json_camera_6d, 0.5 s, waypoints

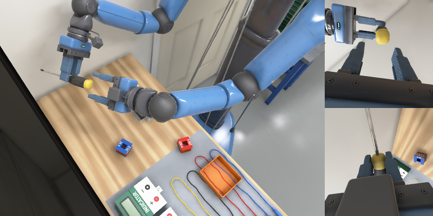R -298 -98 781, -29 94 20, 34 -9 94, 27. L -195 -65 725, -88 -28 39, -24 96 15, 54. Base. Camera 911, 9 -53 -85
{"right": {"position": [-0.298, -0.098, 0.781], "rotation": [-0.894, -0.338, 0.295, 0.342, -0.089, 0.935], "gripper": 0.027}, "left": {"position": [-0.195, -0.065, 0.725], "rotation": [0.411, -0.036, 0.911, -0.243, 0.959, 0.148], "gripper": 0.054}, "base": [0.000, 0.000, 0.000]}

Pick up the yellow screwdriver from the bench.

{"right": {"position": [-0.295, -0.102, 0.771], "rotation": [-0.861, -0.335, 0.382, 0.416, -0.033, 0.909], "gripper": 0.000}, "left": {"position": [-0.195, -0.065, 0.726], "rotation": [0.410, -0.037, 0.911, -0.242, 0.959, 0.148], "gripper": 0.054}, "base": [0.000, 0.000, 0.000]}
